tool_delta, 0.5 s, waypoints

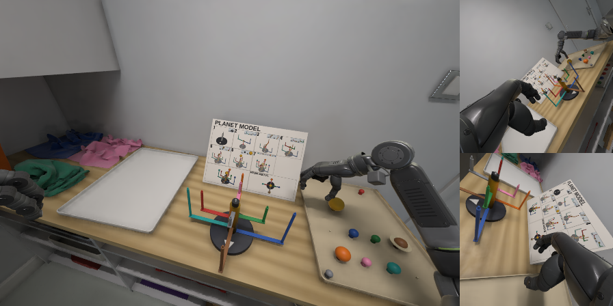R 319 368 373, -1 100 1, -76 -2 64, 63, tips 14 8 124, 24 86 126, 6 86 125, -10 40 66, -22 39 59. L -268 196 112, 30 91 30, -65 42 -63, 42, tips 15 -18 124, 24 -75 125, 6 -75 125, -10 -40 66, -22 -39 59. Base. Head -23 23. Camera 1275, 4 53 85, 100 -7 0

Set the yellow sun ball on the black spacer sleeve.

R374409543502499487501t500500500i500500500m500500500r500500500l501500500 L500499500500500500501t500500500i500499501m500499500r500500500l500500499 B500500500
